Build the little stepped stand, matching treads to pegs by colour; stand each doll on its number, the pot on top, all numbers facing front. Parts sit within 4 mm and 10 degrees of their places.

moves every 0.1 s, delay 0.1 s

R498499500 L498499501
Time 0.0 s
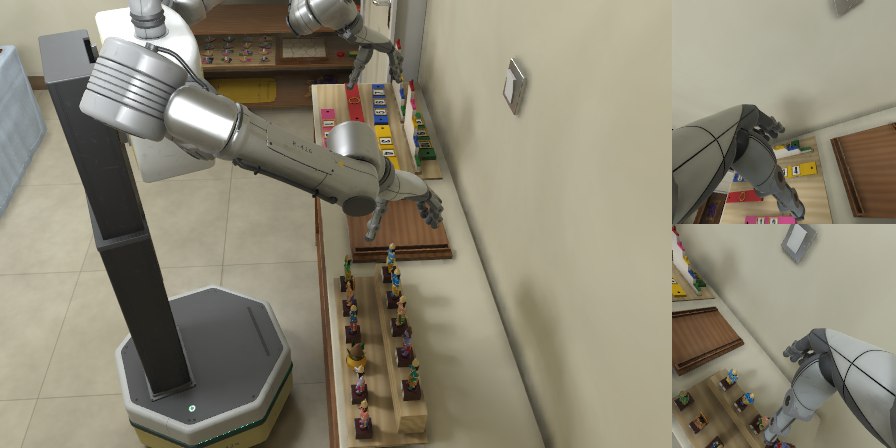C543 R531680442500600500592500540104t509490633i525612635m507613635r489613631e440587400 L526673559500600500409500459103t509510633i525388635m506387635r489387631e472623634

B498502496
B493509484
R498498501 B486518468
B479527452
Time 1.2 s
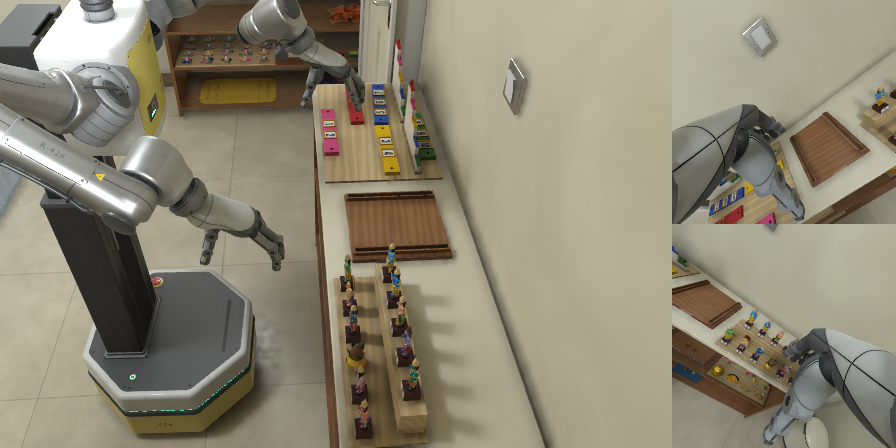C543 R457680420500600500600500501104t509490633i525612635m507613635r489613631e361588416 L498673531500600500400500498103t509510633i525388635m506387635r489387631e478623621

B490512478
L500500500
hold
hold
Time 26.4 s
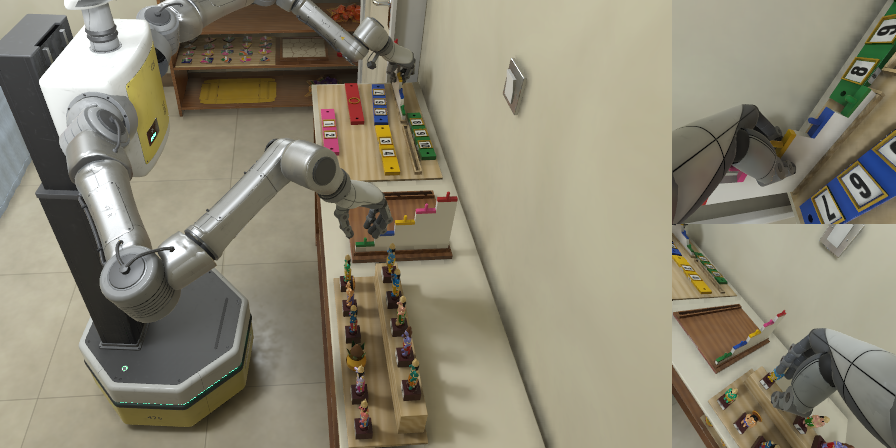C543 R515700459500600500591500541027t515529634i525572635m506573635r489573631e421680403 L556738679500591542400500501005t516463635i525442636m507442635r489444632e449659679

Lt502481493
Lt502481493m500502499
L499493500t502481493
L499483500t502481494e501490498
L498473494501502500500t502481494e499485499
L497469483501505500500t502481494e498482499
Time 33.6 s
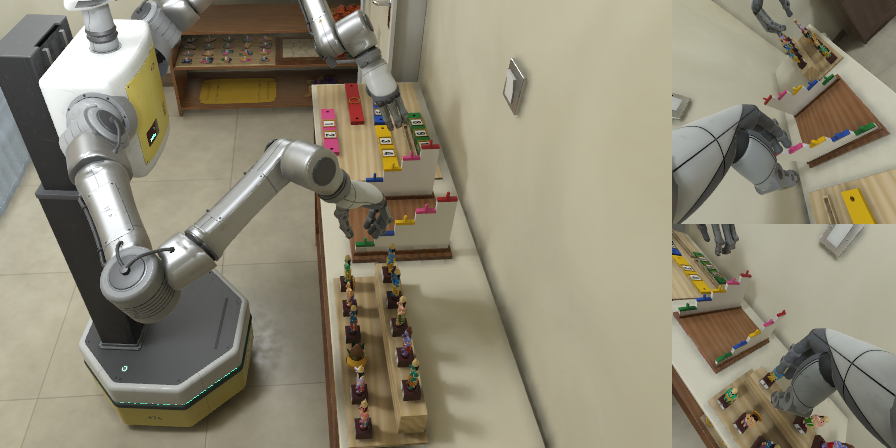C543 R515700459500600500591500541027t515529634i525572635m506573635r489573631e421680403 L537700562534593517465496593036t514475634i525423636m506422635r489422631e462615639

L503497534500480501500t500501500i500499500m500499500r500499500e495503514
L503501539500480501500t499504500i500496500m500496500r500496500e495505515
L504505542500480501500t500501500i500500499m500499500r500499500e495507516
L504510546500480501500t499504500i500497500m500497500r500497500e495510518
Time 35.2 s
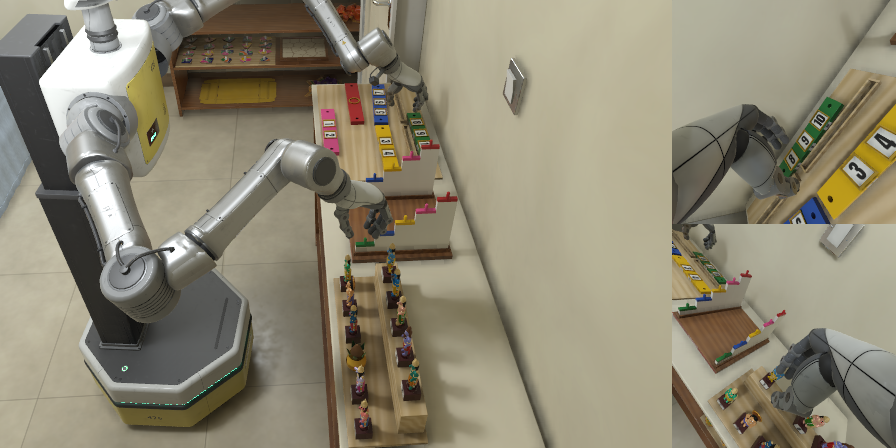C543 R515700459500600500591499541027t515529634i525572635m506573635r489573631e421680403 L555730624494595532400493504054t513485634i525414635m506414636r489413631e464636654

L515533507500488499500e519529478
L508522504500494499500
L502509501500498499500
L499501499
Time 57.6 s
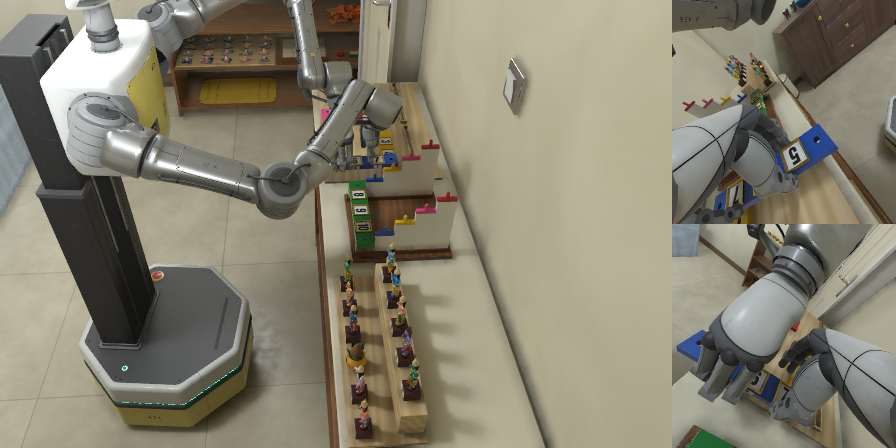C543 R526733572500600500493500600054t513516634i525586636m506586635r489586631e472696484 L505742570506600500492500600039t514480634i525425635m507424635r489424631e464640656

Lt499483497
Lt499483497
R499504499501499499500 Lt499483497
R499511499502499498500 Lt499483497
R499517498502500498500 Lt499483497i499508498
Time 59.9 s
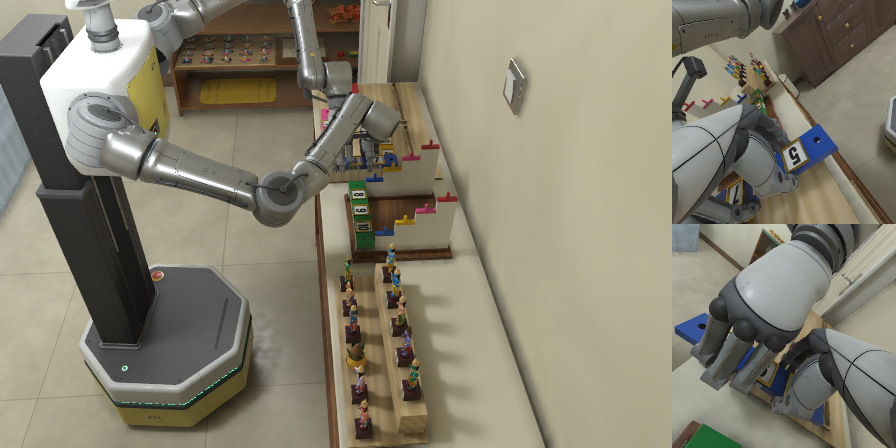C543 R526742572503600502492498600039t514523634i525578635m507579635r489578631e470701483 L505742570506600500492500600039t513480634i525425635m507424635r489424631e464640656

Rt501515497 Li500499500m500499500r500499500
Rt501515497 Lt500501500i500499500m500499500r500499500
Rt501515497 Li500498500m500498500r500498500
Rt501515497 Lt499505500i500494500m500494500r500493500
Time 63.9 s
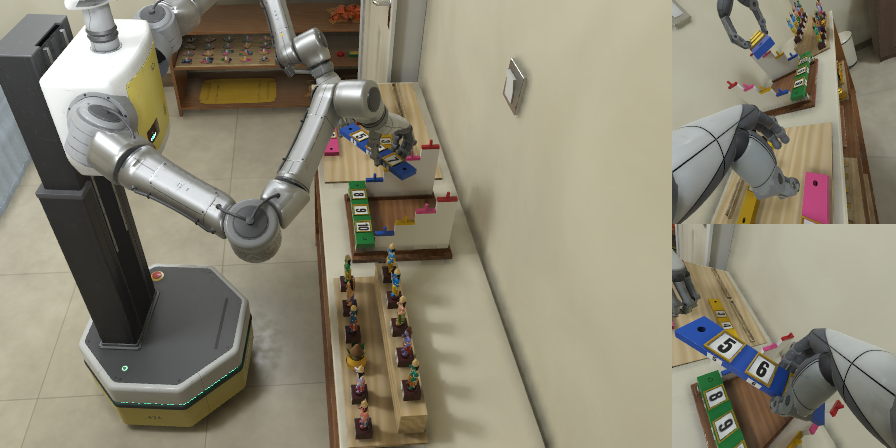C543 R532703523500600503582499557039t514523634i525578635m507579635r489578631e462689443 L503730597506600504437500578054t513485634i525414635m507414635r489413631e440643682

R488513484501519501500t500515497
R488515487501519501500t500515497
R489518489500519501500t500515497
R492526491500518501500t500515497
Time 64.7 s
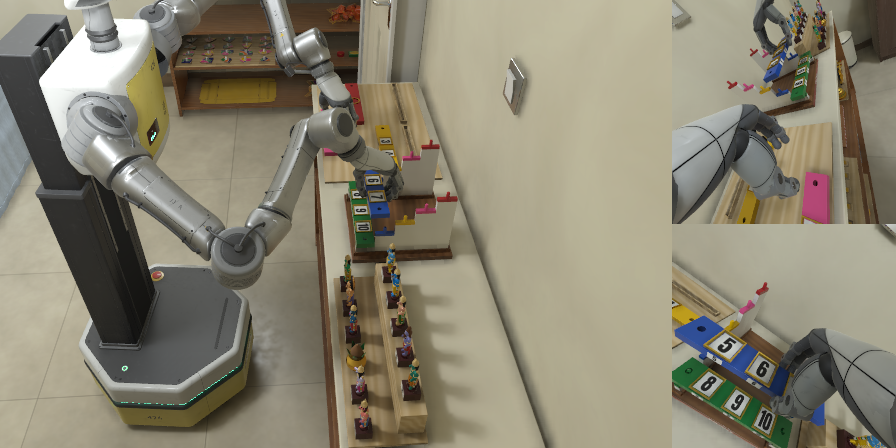C543 R527722513500600505600500509039t514523634i525578635m507579635r489578631e454702439 L503730597506600504437500578054t513485634i525414635m507414635r489413631e441643682

R505512500t500515497
Rt500515497
Rt500515497
Rt500515497
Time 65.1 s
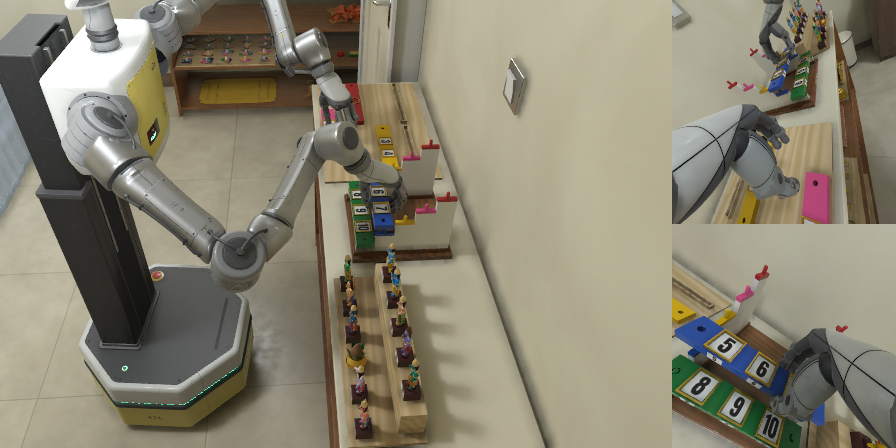C543 R530729513500600505600500507039t514523634i525578635m507579635r489578631e453706441 L503730597506600504437500578054t513485634i525414635m507414635r489413631e440643682

Rt500515497
Rt500515497r500497499
Rt500515497
R500500499t500515497
R502503499500499499500t500516497r500498500
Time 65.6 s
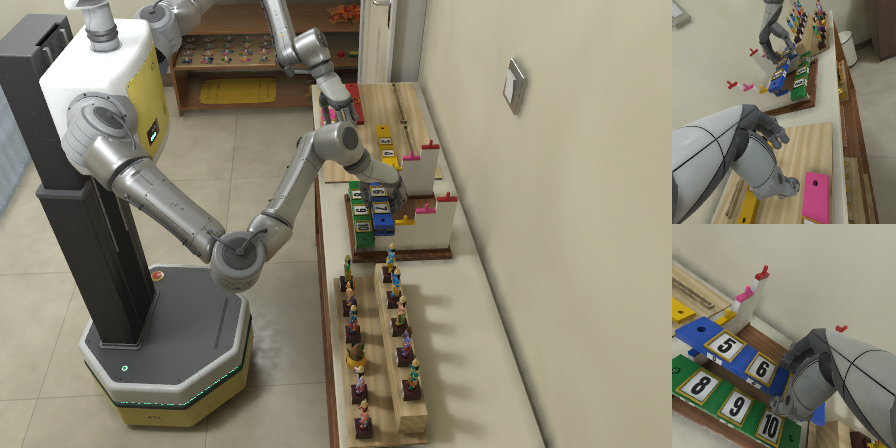C543 R530729513500600504600500507039t514523634i525578635m507579635r489578631e453706440 L503730597506600504437500578054t513485634i525414635m507414635r489413631e440643682

R503507499t500516497
R502510499t500515497
R500511499t500515497
R499510500t500515497
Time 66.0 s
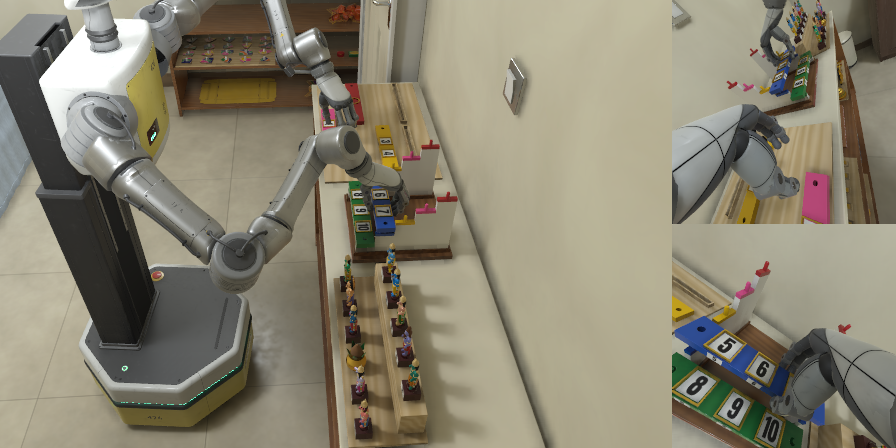C543 R532732513500600504600499508039t514523634i525578635m507579635r489578631e453707441 L503730597506600504437500578054t513485634i525414635m507414635r489413631e440643682

R499508500t500515497i499492499
Rt500515497
Rt500515497
R499501499t500515497
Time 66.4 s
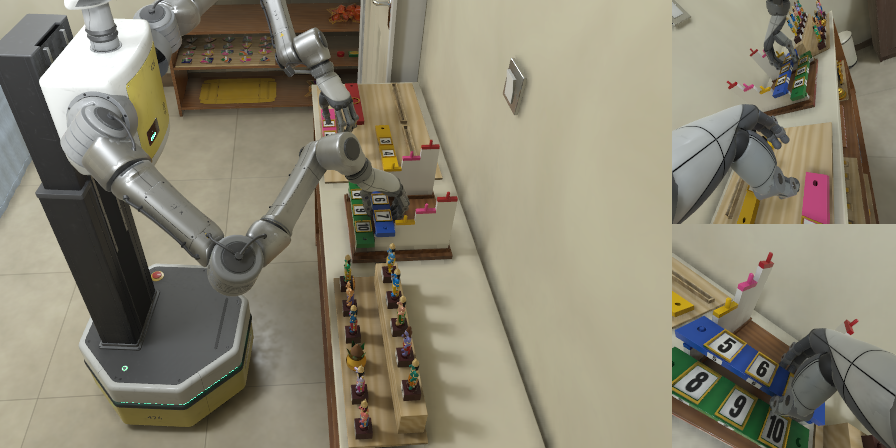C543 R532735513501600504600499508039t514523634i525578636m507579635r489578631e452709441 L503730597506600504437500578054t513485634i525414635m507414635r489413631e440643682

Rt500515497
R499501499499500500500t500510498i500494499m500498500 L500498500500498500500
R499500499t500502500i500499500m500499500r500499500 L504495500500495500500
Rt500499500i500501500m500501500r500501500 L510492501500491501500
L517493502499487501500e508499494
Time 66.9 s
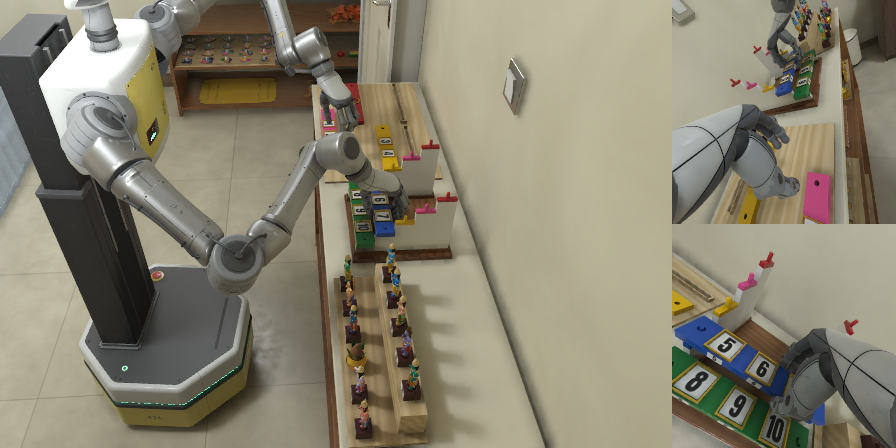C543 R532735513501600503600499508041t514522634i525579636m507579635r489579631e452709441 L504729597505600504434500575054t513485634i525414635m507414635r489413631e441643682

Rt500499500i500501500m500501500r500502500 L521496503499483500500
Ri500501500m500501500 L523500503499482500500
R499498500t499497500i500504500m500504500r500504500 L525502504499481500500
Rt499495500i500506500m500506500r500506500 L528504504499481500500
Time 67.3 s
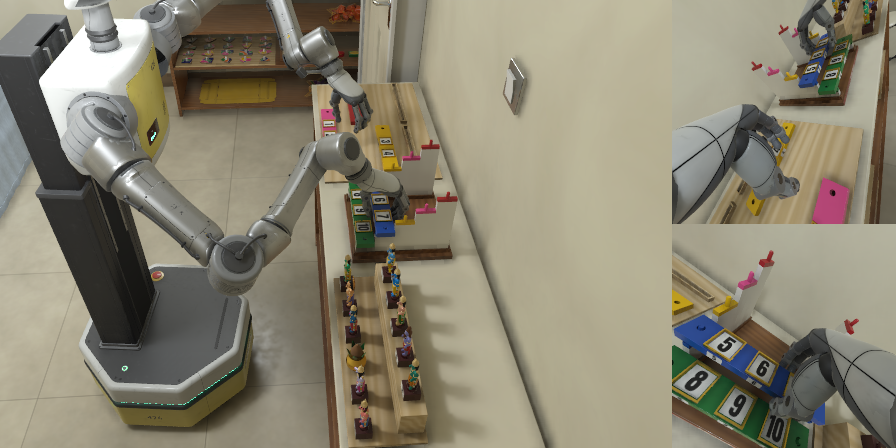C543 R532736513501600503600499508044t514520634i525580636m507581635r489581631e452709441 L513728599503600503418500557054t513485634i525414635m507414635r489413631e444644680

R498495500t500499500i500502500m500502500r500502500 L529506504499481500500
R496486500t500498500i500502500m500502500r500503500 L531509505499481500500e520511485
R489476499500499500500t500502500i500498500m500498500r500498500 L531512505499481500500
R475467499500497500500t500505499i500497499m500499500 L529513505499481500500
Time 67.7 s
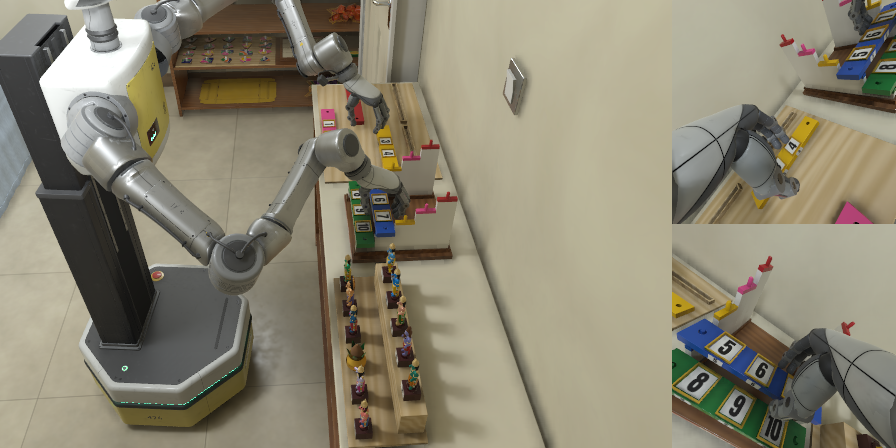C543 R531732513501600503600499508051t513517634i525584636m507585635r489585631e452708441 L526732601500600502405500532054t513485634i525414635m507414635r489413631e450648676

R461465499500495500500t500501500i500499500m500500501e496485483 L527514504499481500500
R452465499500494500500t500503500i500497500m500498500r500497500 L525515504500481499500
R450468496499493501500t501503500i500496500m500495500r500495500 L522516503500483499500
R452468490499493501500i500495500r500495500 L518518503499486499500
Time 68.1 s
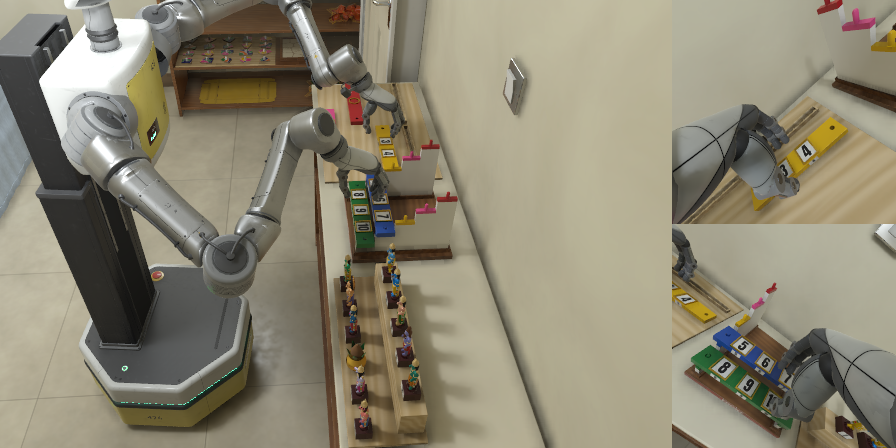C543 R515718513502600503599498515045t514520634i525581636m507583635r489582631e451702435 L537738602499600501400499506054t513485634i525414635m507414635r489413631e458654669

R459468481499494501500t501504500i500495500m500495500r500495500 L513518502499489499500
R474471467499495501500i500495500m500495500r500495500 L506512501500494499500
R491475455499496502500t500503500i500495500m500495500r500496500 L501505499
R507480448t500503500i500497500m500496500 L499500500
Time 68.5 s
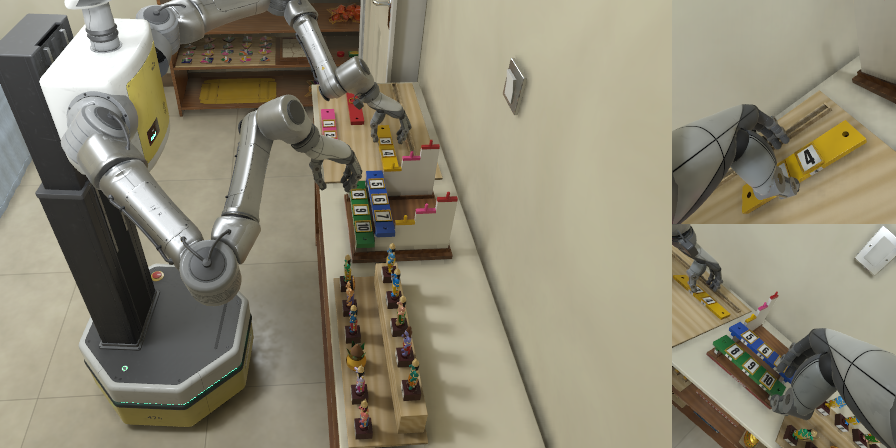C543 R501706503501600502597498523034t514525634i525575635m507576635r489575631e444696424 L542744603500600500400500493054t513485634i525414635m507414635r489413631e462661665

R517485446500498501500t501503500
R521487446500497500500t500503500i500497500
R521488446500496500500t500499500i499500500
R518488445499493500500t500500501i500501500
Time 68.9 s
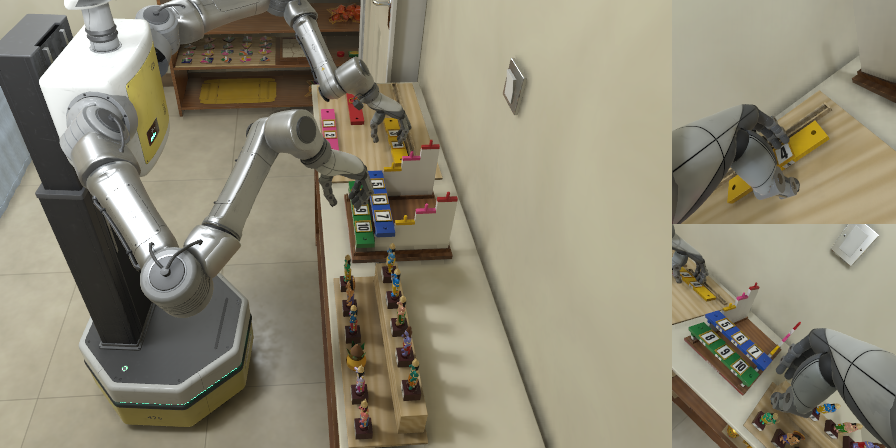C543 R508700481500600502596500527028t515528634i525571635m507573635r489574631e433688412 L542745603500600500400500493054t513485634i525414635m507414635r489413631e462661665

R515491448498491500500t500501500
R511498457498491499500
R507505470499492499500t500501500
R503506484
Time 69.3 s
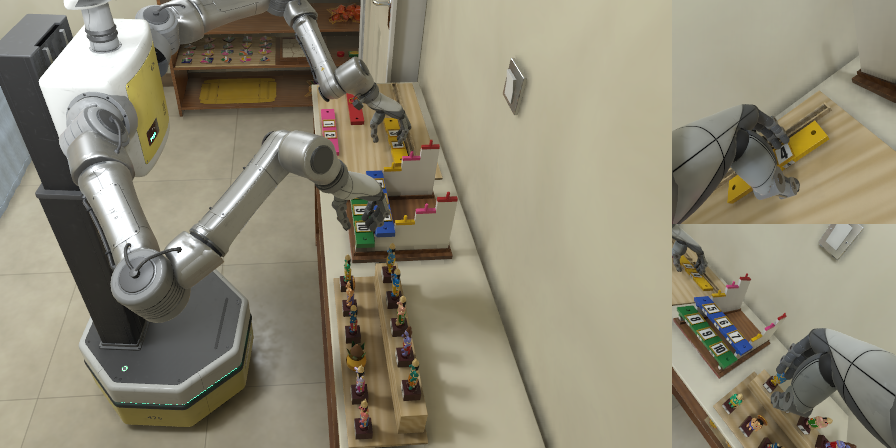C543 R514698461500600501592500539028t515529634i525573635m507573635r489574631e424683405 L542745603500600500400500493054t513485634i525414635m507414635r489413631e462661665

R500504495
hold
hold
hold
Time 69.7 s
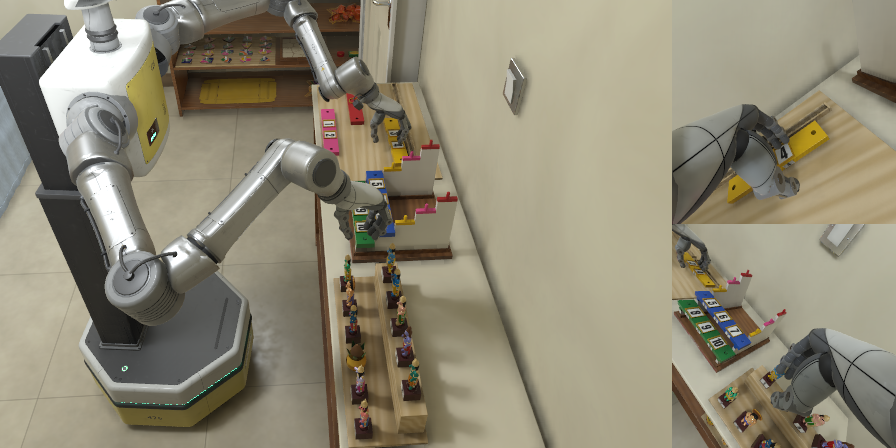C543 R514700458500600500591500541028t515529634i525573635m507573635r489574631e422683404 L542745603500600500400500493054t513485634i525414635m507414635r489413631e462661665

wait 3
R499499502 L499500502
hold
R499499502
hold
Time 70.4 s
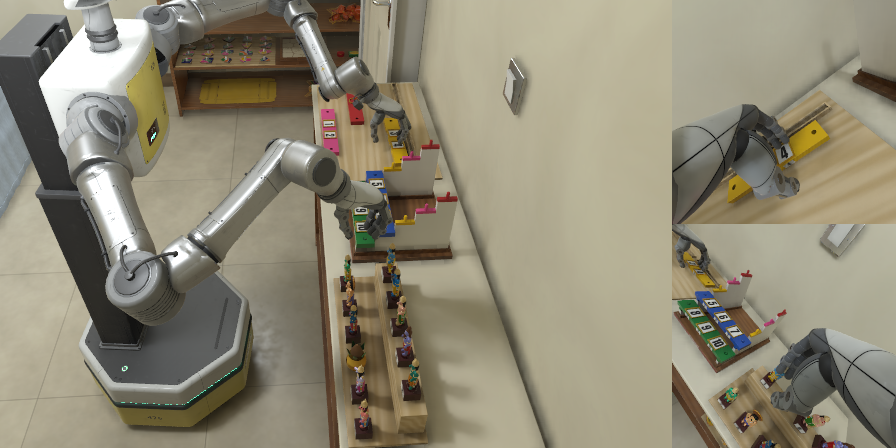C543 R515700459500600500591500541028t515529634i525573635m507573635r489574631e422683405 L542745603500600500400500493054t513485634i525414635m507414635r489413631e462661665

hold
L498496505503500501500
L497494512507499502500e503488495
L495493523513499504500
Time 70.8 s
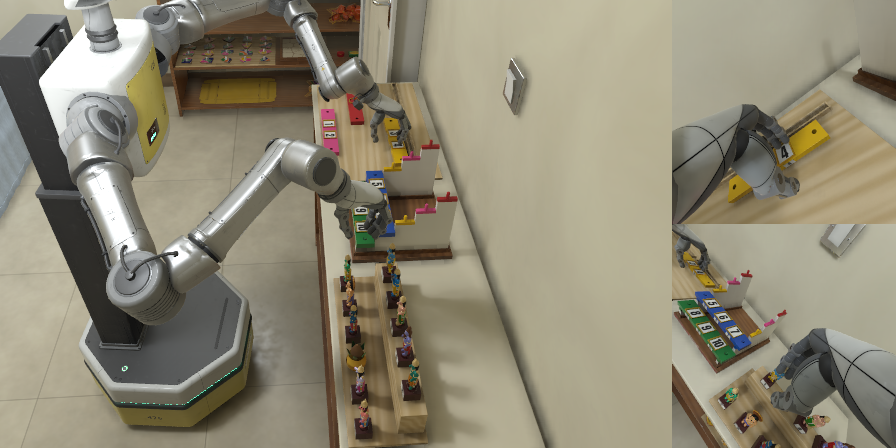C543 R515700459500600500591500541028t515529634i525573635m507573635r489574631e422683405 L542745604500600501400500493054t513485634i525414635m507414635r489413631e462661665

L494495533516499505500
L493501536517500506500
L494509532516500505500
L496515519510500503500
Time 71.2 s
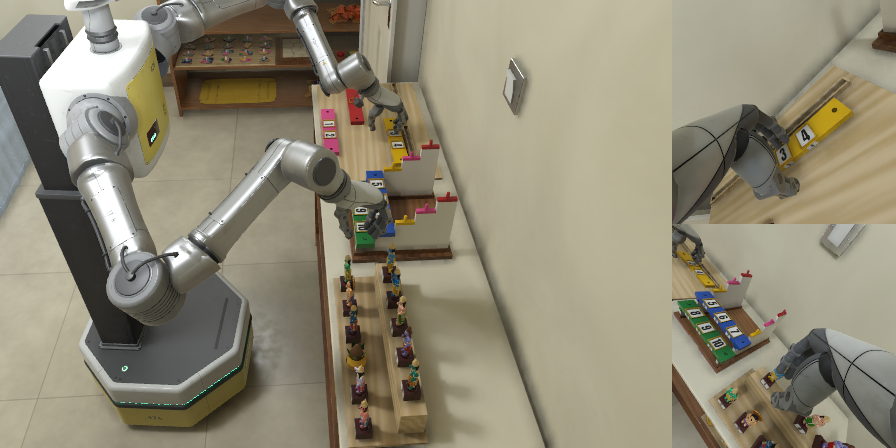C543 R515700459500600500591500541028t515529634i525573635m507573635r489574631e423684405 L540743617494597521400495491054t513485634i525414635m507414635r489413631e462655664

L497516508505500502500
L494510502
L491503499e501501499
L488502499e499497501
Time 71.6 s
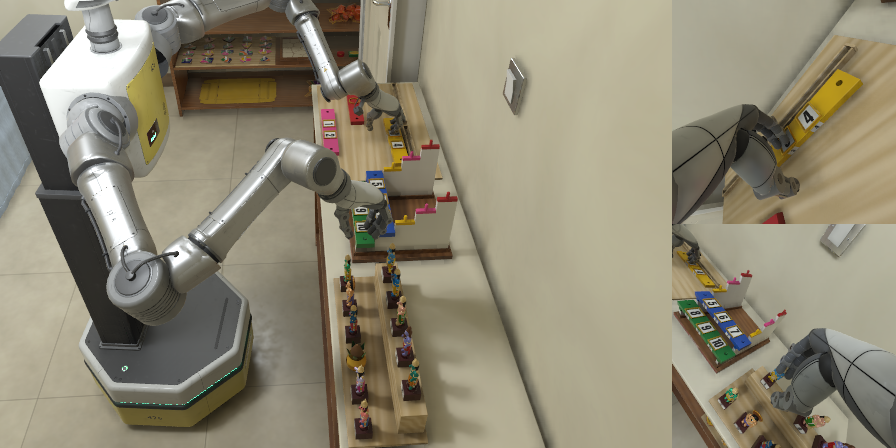C543 R515700459500600500591500541028t515529634i525573635m507573635r489574631e423684405 L539748622491595531401493491055t513485634i525413635m507414635r489413631e463657663

L488502500
L488502500i500503501
L488502500i500505501
L488502499i500506500
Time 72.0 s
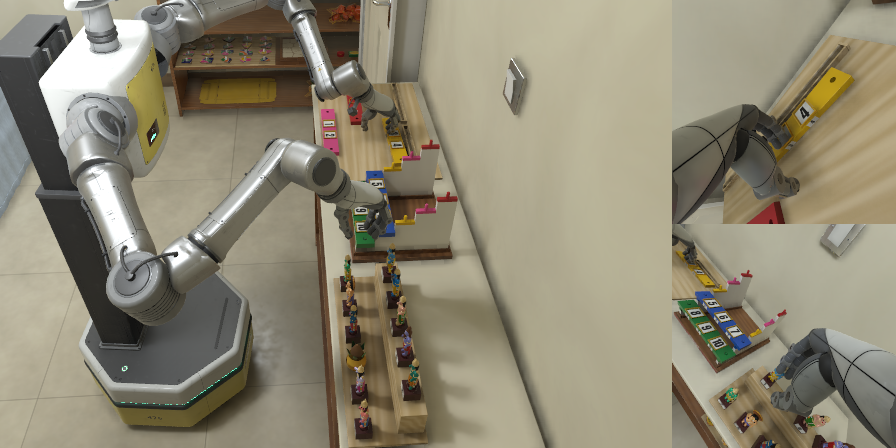C543 R515700459500600500591500541028t515529634i525573635m507573635r489574631e423684405 L535748621491595531401494491056t513485634i525410635m507414635r489413631e462656665

L489502499i500507500
L492502500
L496501500i501505500
L500494500499500501500
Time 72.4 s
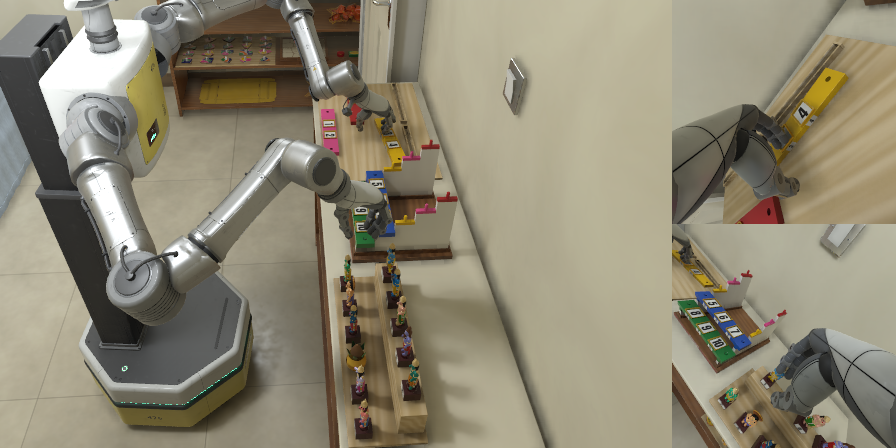C543 R514700459500600500591500541028t515529634i525573635m507573635r489574631e423684405 L532748621491595531401494491055t513485634i524413636m507414635r489413631e461656666

L503486499497500500500i501505499
L509484496493500498500i500501500
L513488493489500497500i500497500
L516494492486499495500
